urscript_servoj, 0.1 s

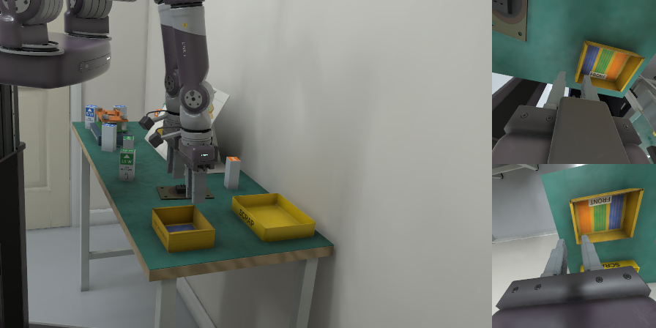R joints 5 48 33 88 0 8 -33, 438 -227 938, 6 0 -100, -46 89 -3, 28. L joints -42 72 -8 101 -3 17 73, 370 -84 939, -1 3 -100, 48 -88 -3, 31. Torso joints 900. Base. Camera 539 -1290 1367, 0 95 -31, 99 3 10
servoj([0.0958, 0.8300, 0.5804, 1.5395, -0.0035, 0.1326, -0.5763]) # right
rq_move(180) # right
servoj([-0.7297, 1.2483, -0.1462, 1.7609, -0.0500, 0.3004, 1.2757]) # left
rq_move(172) # left
set_torso([0.900])
set_base([0.000, 0.000, 0.0000])

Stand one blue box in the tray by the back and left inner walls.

servoj([0.0295, 0.8147, 0.5931, 1.5658, -0.0245, 0.1375, -0.4807]) # right
rq_move(166) # right
servoj([-0.6358, 1.1363, -0.0734, 1.9543, -0.1195, 0.1403, 1.3746]) # left
rq_move(164) # left
set_base([0.000, 0.000, -0.0001])
